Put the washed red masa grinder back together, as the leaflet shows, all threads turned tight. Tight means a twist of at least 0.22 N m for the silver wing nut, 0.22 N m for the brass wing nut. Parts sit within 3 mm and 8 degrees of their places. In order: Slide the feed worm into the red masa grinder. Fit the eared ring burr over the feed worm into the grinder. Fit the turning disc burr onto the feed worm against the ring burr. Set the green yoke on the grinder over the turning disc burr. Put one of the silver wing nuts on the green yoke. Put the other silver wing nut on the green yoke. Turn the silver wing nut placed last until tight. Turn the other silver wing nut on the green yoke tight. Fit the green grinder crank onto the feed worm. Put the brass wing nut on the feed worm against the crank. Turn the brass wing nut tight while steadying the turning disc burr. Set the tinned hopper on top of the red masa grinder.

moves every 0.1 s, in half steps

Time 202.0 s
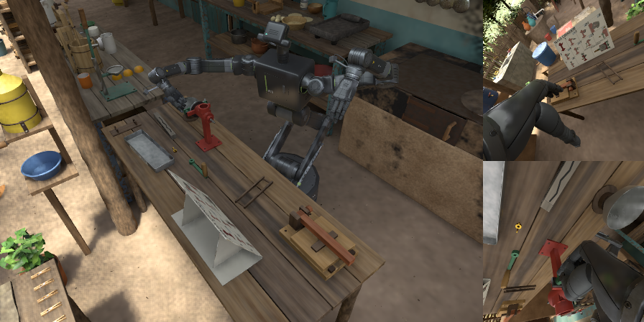C542 R404742621560534427513586550000t521544580i518543622m506544575r490540566l478539560e414720707 L582692531500600500562500578096t515512623i521394624m504394625r487393622l472396602e650685590

R519520513
R525510518
R528494521i499504502
R526482520i499505502
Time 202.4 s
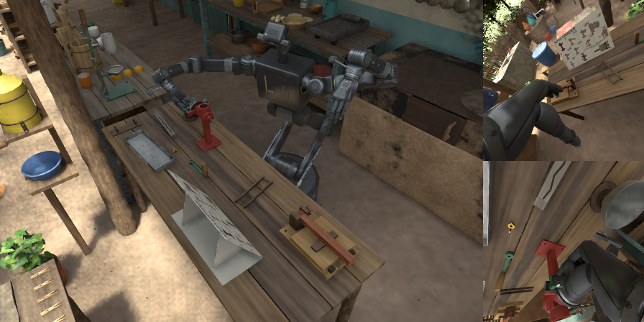C542 R408744624560534427513586550000t521544580i518543622m506544575r490540566l478539560e416721712 L582692531500600500562500579096t515512623i521394624m504394625r487393622l472396602e650685590

R520476515i499505502
R512474508
Ri499503501
Ri500499500
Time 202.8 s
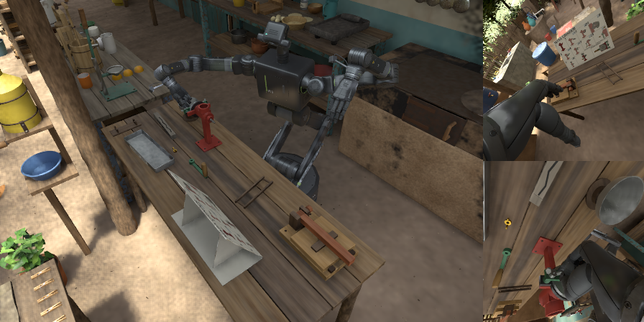C542 R410741626560534427513586550000t521544580i517551625m506544575r490540566l478539560e416720714 L582691531500600500562500579096t515512623i521394624m504394625r487393622l472396602e650685590

hold
hold
R503486500i500498499
R503480500i500497499
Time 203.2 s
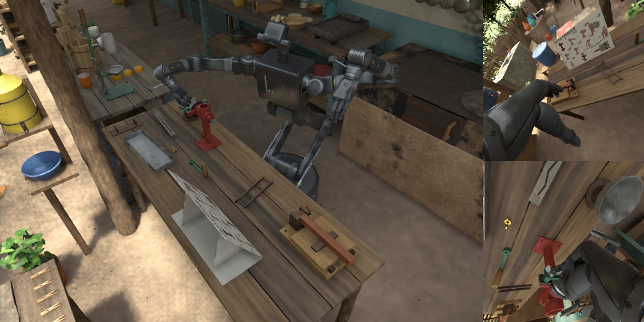C542 R411739626560534427513586550000t521544580i517551626m506544575r490540566l478539560e416720714 L582691532500600500562500578096t515512623i521394624m504394625r487393622l472396602e650685590

R503482500i500496498
hold
Ri501496498
Ri501495498
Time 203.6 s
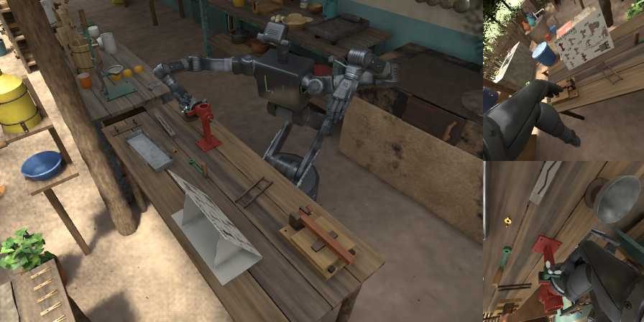C542 R411738626560534427513586550000t521544580i517551625m506544575r490540566l478539560e416719714 L582691532500600500562500578096t515512623i521394624m504394625r487393622l472396602e650685590

hold
Ri501495498
R500492500
R497484497i501495498
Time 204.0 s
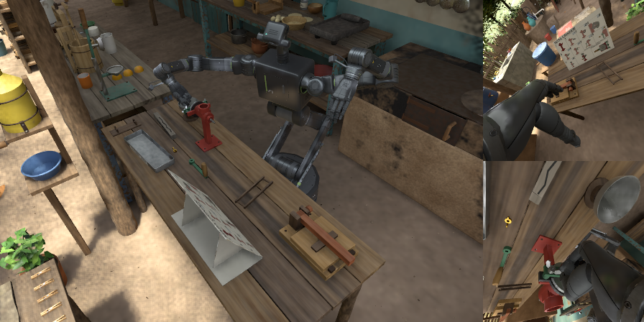C542 R410738626560534427513586550000t521544580i517550625m506544575r490540566l478539560e416719714 L582691532500600500562500578096t515512623i521394624m504394625r487393622l472396602e650685590

R496480495
Ri500494498
R499490498
Ri501492497
